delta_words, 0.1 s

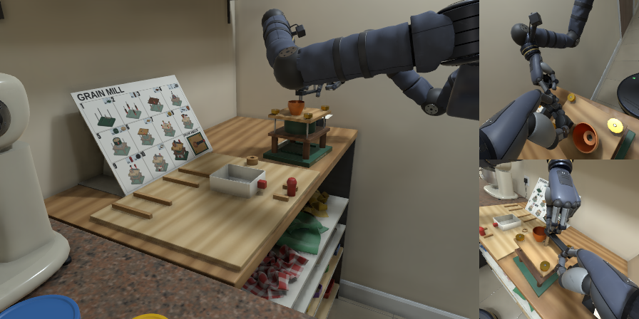R 330 214 1188, -6 94 -34, -99 0 16, 0, tips 32 78 95, 29 109 121, 5 40 64, -10 37 59, -22 37 54. L 198 172 1134, 0 100 0, -86 0 -52, 20, tips 17 -30 123, 23 -64 125, 6 -64 125, -10 -43 56, -22 -42 50. Camera 1308, 0 35 94, 100 1 0

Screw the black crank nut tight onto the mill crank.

R left 1 tipaway 0t501500500i499503499m500500500r500500500l500500500 L right 2 up 1 near 5 tipaway 0 close 15t493466484i498519493m500515493r500500500l500500500
